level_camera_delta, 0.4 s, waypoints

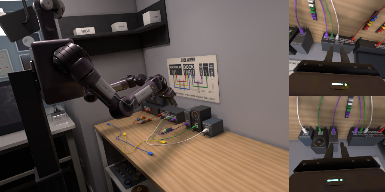R 136 358 1227, 42 85 31, -59 0 81, 23. L 34 364 1382, 41 86 29, -59 0 81, 23. Base. Camera 554, -3 22 98, 99 15 0

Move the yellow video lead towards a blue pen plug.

R502500498501500499500 L502500498500500500500 B500449550
